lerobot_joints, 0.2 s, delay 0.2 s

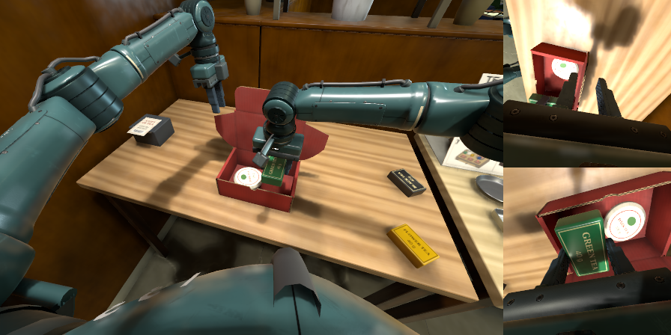R joints 97 11 -102 88 87 -78 85, 485 10 128, 18 -1 -98, 13 99 1, 55. L joints 91 21 -71 46 84 -103 -72, 614 196 227, -3 -13 -99, 99 -14 -2, 30. Torso joints 335. Base. Head 9 46. Camera 109 13 504, 69 11 -71, 16 -99 0
{"right_j1.pos": 96.9, "right_j2.pos": 11.2, "right_j3.pos": -101.7, "right_j4.pos": 88.3, "right_j5.pos": 86.7, "right_j6.pos": -78.1, "right_j7.pos": 85.3, "right_grip.pos": 50, "left_j1.pos": 91.1, "left_j2.pos": 20.7, "left_j3.pos": -70.8, "left_j4.pos": 45.9, "left_j5.pos": 84.4, "left_j6.pos": -103.5, "left_j7.pos": -72.3, "left_grip.pos": 27, "t1.pos": 334.8, "forward.pos": 0.0, "left.pos": 0.0, "turn_left.pos": 0.0, "pan.pos": 9.4, "tilt.pos": 45.6}

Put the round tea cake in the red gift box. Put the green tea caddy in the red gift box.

{"right_j1.pos": 91.1, "right_j2.pos": 10.5, "right_j3.pos": -107.2, "right_j4.pos": 84.9, "right_j5.pos": 82.0, "right_j6.pos": -71.1, "right_j7.pos": 84.7, "right_grip.pos": 43, "left_j1.pos": 91.3, "left_j2.pos": 20.6, "left_j3.pos": -70.7, "left_j4.pos": 45.8, "left_j5.pos": 84.4, "left_j6.pos": -103.7, "left_j7.pos": -72.2, "left_grip.pos": 27, "t1.pos": 332.4, "forward.pos": -0.1, "left.pos": 0.1, "turn_left.pos": 0.0, "pan.pos": 9.3, "tilt.pos": 45.6}
